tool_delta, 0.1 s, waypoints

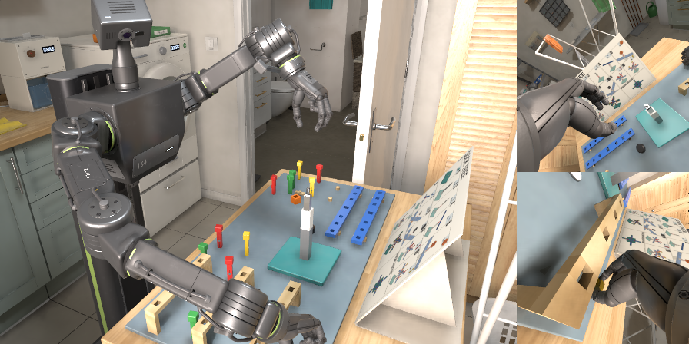R 78 612 514, 38 88 -27, 57 0 82, 8, tips 13 24 105, 13 54 106, 5 36 63, -8 34 55, -18 32 50. L 110 295 877, -1 100 -1, -87 0 49, 31, tips 13 -17 104, 20 -61 105, 5 -61 105, -8 -34 55, -18 -32 50. Base. Camera 1476, -1 43 91, 100 2 0

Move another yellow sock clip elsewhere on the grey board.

R500500500499499500496t500503500i500497500m500499501r500500500l500501500 L500500499500500499501t500501500i500500500m501500500r500500500l501500500 B500500500
